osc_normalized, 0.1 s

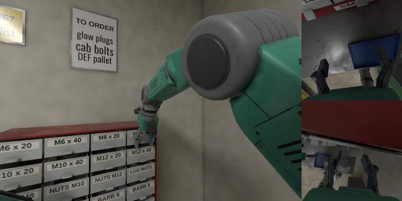R 646 -267 1393, 37 -1 -93, -1 -100 0, 54. L 544 62 1051, 0 0 -100, 0 -100 0, 116. Base. Head -26 -1. Camera 127 -41 1567, 89 -45 2, -45 -89 0

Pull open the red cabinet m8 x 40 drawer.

[0.007, 0.004, 0.002, 0.000, 0.000, 0.000, 0.06, 0.000, 0.000, 0.000, 0.000, 0.000, 0.000, -1.00, 0.000, 0.000, 0.000, 0.000, 0.000]
